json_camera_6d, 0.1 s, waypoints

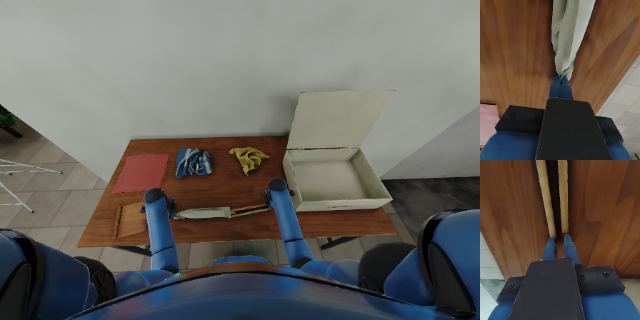R 164 246 874, 0 60 80, -28 -77 57, 18. L -354 286 842, 0 60 80, 7 80 -60, 3. Base. Camera 874, 0 -60 -80
{"right": {"position": [0.164, 0.246, 0.874], "rotation": [-0.960, 0.225, -0.168, -0.281, -0.770, 0.572], "gripper": 0.018}, "left": {"position": [-0.354, 0.286, 0.842], "rotation": [0.998, -0.053, 0.039, 0.066, 0.801, -0.595], "gripper": 0.003}, "base": [0.000, 0.000, 0.000]}

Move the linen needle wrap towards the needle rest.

{"right": {"position": [0.164, 0.250, 0.877], "rotation": [-0.960, 0.226, -0.168, -0.281, -0.768, 0.575], "gripper": 0.018}, "left": {"position": [-0.375, 0.280, 0.846], "rotation": [0.999, -0.032, 0.025, 0.040, 0.802, -0.596], "gripper": 0.000}, "base": [0.000, 0.000, 0.000]}
